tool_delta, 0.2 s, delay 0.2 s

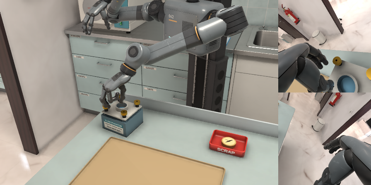R -215 382 1343, -1 100 0, -78 -1 -62, 96, tips 17 -13 122, 29 106 123, 6 107 125, -18 107 121. L -119 569 950, 0 100 0, 92 -1 39, 40, tips 17 -19 123, 26 -76 125, 6 -75 124, -13 -40 67. Base. Camera 1570, -2 49 87, 100 3 0

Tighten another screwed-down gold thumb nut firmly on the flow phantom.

R500500500t500500500 L481510501500500410500t500500500i500500500m500500500r500500500 B500500500
